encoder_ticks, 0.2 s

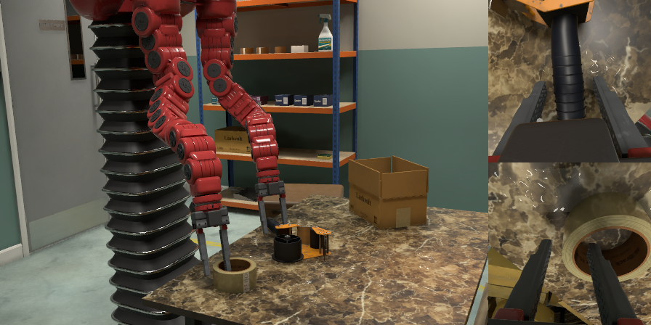R joints 5 9 24 13 41 -23 5, 526 -526 47, 25 -20 -95, 60 80 -1, 40. L joints -70 5 23 18 39 -25 14, 492 -153 27, 23 -20 -95, -69 -72 -2, 52. Torso joints 805. Camera 1175 -1508 535, -49 85 -20, 87 49 -3
2103,2146,2326,2196,2512,1782,2105,40,1246,2104,2308,2249,2487,1769,2205,52,805

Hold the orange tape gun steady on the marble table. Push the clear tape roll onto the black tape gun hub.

2104,2144,2327,2198,2512,1783,2110,0,1246,2104,2308,2249,2487,1769,2203,12,805
